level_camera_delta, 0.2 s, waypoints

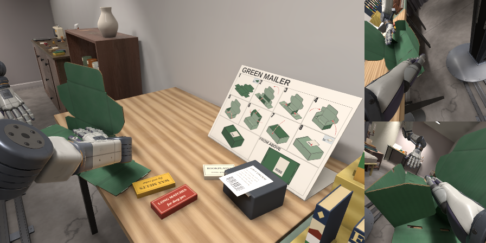R -328 483 712, -46 83 30, -49 -52 70, 28, tips 55 104 75, 27 143 97, 4 150 106, -18 145 97, -40 123 85. L -686 449 899, -11 99 8, -77 -13 62, 28, tips 55 -104 74, 26 -141 100, 5 -153 102, -18 -145 97, -39 -122 85. Base. Camera 1293, 0 44 90, 100 0 0

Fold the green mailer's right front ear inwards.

R499505499499500502500t500501500i500500500m500503496r500501499l500500500 L478511461499497500500t501500500i500497496m500500501r500500500l500500500 B500500500
